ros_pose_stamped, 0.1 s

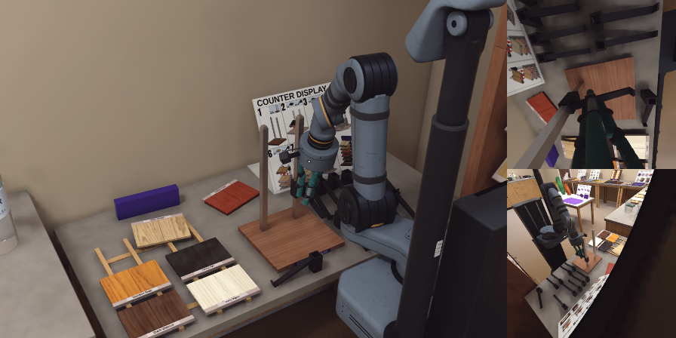R 491 17 126, 24 0 -97, -84 -50 -21, 22. Base. Camera -569 798 1037, 73 -43 -53, -51 -86 0
pose: {position: {x: 0.4907, y: 0.0168, z: 0.1263}, orientation: {x: -0.861, y: 0.494, z: -0.105, w: 0.060}}
gripper: {position: 0.0221}
base: {forward: 0.0000, left: 0.0000, turn_left: 0.000}

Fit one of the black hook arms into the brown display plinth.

pose: {position: {x: 0.4906, y: 0.0168, z: 0.0821}, orientation: {x: -0.861, y: 0.493, z: -0.107, w: 0.061}}
gripper: {position: 0.0141}
base: {forward: 0.0000, left: 0.0001, turn_left: 0.000}
